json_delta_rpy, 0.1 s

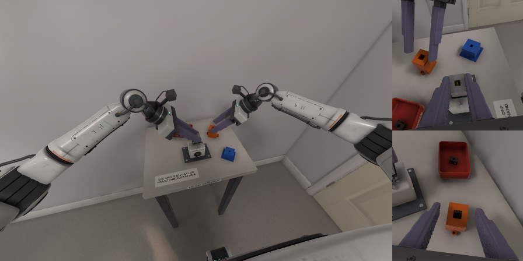R 587 -209 850, 31 56 -77, 87 -49 0, 62. L 499 -96 893, 1 -69 -72, -100 -1 0, 25. Base. Camera 148 -17 1271, 70 -16 -69, -22 -98 0

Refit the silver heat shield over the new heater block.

{"left": {"position": {"x": 0.0, "y": 0.0, "z": -3.1}, "grip": 0.12}}
